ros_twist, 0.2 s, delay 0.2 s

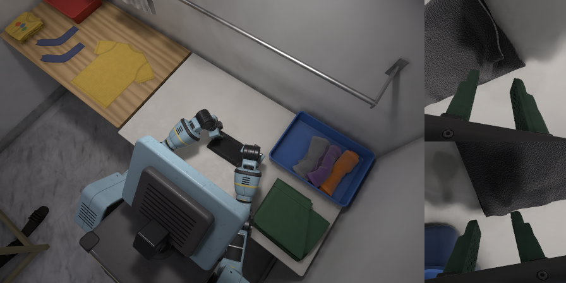R 616 -31 59, 33 2 -94, -4 100 1, 37. L 606 183 59, 24 -22 -95, 69 73 0, 38. Base. Camera 218 -130 1267, 25 25 -94, 61 -79 -5

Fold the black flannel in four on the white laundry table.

right_twist: {linear: {x: 0.000, y: 0.000, z: 0.000}, angular: {x: 0.00, y: 0.00, z: 0.00}}
right_gripper: {position: 0.037}
left_twist: {linear: {x: -0.041, y: -0.033, z: -0.045}, angular: {x: 0.23, y: 0.23, z: 0.00}}
left_gripper: {position: 0.028}
cmd_vel: {linear: {x: 0.000, y: 0.000}, angular: {z: 0.00}}
